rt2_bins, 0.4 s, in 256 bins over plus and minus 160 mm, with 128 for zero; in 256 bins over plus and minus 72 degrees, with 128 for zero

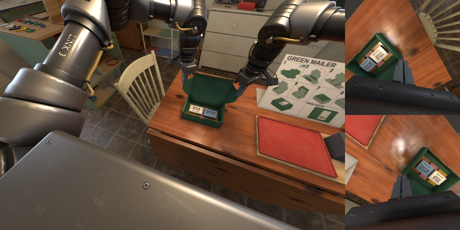R 604 -136 931, 2 -1 -100, -78 63 -2, 2. L 601 137 930, 2 2 -100, 78 62 3, 2. Base. Head 20 55. Camera 118 25 1317, 54 20 -81, 34 -94 0

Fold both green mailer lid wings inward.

0 111 145 125 133 122 77 255 110 110 125 123 122 182 255 128 128 128 128 128
